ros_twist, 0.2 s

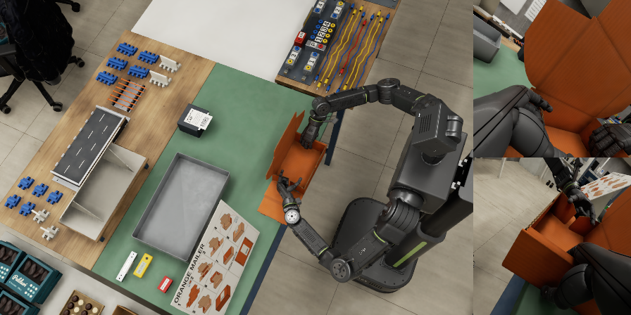R 480 -106 21, -8 2 -100, 14 99 1, 9, tips 13 33 103, 18 53 104, 4 55 104, -10 57 102, -24 62 92. L 502 97 70, -4 -99 -16, -100 4 0, 52, tips 19 7 103, 13 -79 106, 5 -36 63, -8 -34 56, -18 -32 51. Base. Camera 266 788 1853, 25 -34 -91, -90 -44 -8

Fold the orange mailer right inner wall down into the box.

right_twist: {linear: {x: -0.001, y: -0.002, z: 0.002}, angular: {x: 0.00, y: 0.00, z: 0.00}}
right_gripper: {position: 0.000}
right_thumb: {thumb_x: -0.003, thumb_y: 0.005, thumb_z: -0.002}
right_index: {index_x: 0.000, index_y: -0.001, index_z: -0.005}
right_middle: {middle_x: 0.000, middle_y: 0.000, middle_z: 0.000}
right_ring: {ring_x: 0.000, ring_y: 0.000, ring_z: 0.000}
right_little: {little_x: 0.000, little_y: 0.000, little_z: 0.000}
left_twist: {linear: {x: 0.000, y: 0.000, z: 0.000}, angular: {x: 0.00, y: 0.00, z: 0.00}}
left_gripper: {position: 0.054}
left_thumb: {thumb_x: 0.000, thumb_y: 0.000, thumb_z: 0.000}
left_index: {index_x: -0.002, index_y: -0.020, index_z: -0.005}
left_middle: {middle_x: 0.000, middle_y: -0.006, middle_z: -0.001}
left_ring: {ring_x: 0.000, ring_y: 0.000, ring_z: 0.000}
left_little: {little_x: 0.000, little_y: 0.000, little_z: 0.000}
cmd_vel: {linear: {x: 0.000, y: 0.000}, angular: {z: 0.00}}
